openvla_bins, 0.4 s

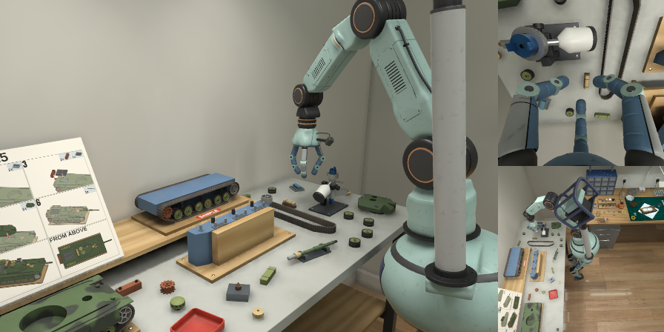R 188 19 1333, 0 97 25, -97 7 -24, 43, tips 0 -30 147, 26 15 146, -25 15 146. Base. Camera 530, 0 -96 -28

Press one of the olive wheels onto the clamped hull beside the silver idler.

170 119 185 127 149 132 78 128 128 128 128 128 128 128 128 128 128 128 128
